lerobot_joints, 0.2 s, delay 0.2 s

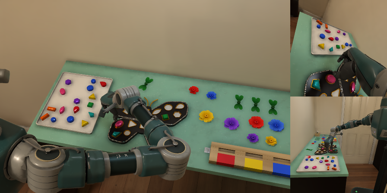R joints 67 52 -86 106 84 -43 -17, 495 -65 831, 1 3 -100, 39 92 4, 21, tips 13 21 125, 15 71 126, 6 44 74, -10 40 66, -22 39 59. Torso joints 667. Base. Camera -219 -618 1967, 57 31 -76, 44 -90 -4
{"j1.pos": 67.3, "j2.pos": 51.6, "j3.pos": -85.8, "j4.pos": 106.1, "j5.pos": 83.6, "j6.pos": -43.1, "j7.pos": -17.3, "grip.pos": 22, "thumb_x.pos": 13.4, "thumb_y.pos": 21.5, "thumb_z.pos": 125.2, "index_x.pos": 14.8, "index_y.pos": 71.4, "index_z.pos": 125.5, "middle_x.pos": 6.2, "middle_y.pos": 43.8, "middle_z.pos": 74.0, "ring_x.pos": -9.8, "ring_y.pos": 40.3, "ring_z.pos": 65.8, "little_x.pos": -21.6, "little_y.pos": 39.2, "little_z.pos": 59.1, "t1.pos": 666.6, "forward.pos": 0.0, "left.pos": 0.0, "turn_left.pos": 0.0}

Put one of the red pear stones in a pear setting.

{"j1.pos": 67.2, "j2.pos": 41.3, "j3.pos": -86.0, "j4.pos": 107.5, "j5.pos": 67.7, "j6.pos": -45.6, "j7.pos": 4.1, "grip.pos": 22, "thumb_x.pos": 14.4, "thumb_y.pos": 21.9, "thumb_z.pos": 124.2, "index_x.pos": 14.6, "index_y.pos": 71.6, "index_z.pos": 125.5, "middle_x.pos": 6.1, "middle_y.pos": 43.2, "middle_z.pos": 73.8, "ring_x.pos": -9.9, "ring_y.pos": 40.0, "ring_z.pos": 65.5, "little_x.pos": -21.1, "little_y.pos": 39.4, "little_z.pos": 58.7, "t1.pos": 667.0, "forward.pos": -0.1, "left.pos": -0.2, "turn_left.pos": 0.0}
